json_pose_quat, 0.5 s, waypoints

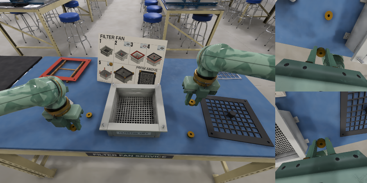R 470 -227 152, -1 0 -100, -10 -99 0, 27. L 386 258 98, -1 0 -100, -3 -100 0, 27. Base. Head 0 46. Camera 148 0 551, 69 0 -72, 0 -100 0
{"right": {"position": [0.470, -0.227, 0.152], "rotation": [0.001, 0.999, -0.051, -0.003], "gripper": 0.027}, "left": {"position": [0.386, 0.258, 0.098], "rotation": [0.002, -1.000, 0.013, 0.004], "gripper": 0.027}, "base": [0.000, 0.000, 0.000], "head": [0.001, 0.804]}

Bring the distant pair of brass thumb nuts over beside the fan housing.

{"right": {"position": [0.500, -0.236, 0.053], "rotation": [0.001, 1.000, -0.014, 0.001], "gripper": 0.000}, "left": {"position": [0.388, 0.260, 0.031], "rotation": [0.002, -1.000, 0.021, 0.004], "gripper": 0.000}}
